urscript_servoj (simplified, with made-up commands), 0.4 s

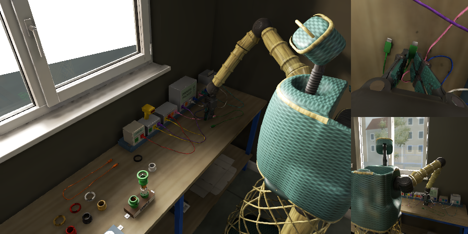R joints 120 29 18 109 -67 -28 -27, 676 -262 51, 1 7 -100, 97 -25 -1, 16. Torso joints 786. Camera -107 1064 1162, 51 -62 -59, -77 -64 1
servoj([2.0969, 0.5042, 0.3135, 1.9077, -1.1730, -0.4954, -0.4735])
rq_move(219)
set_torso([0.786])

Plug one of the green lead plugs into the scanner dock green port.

servoj([2.1179, 0.4403, 0.4208, 1.8419, -1.0596, -0.6037, -0.4530])
rq_move(254)
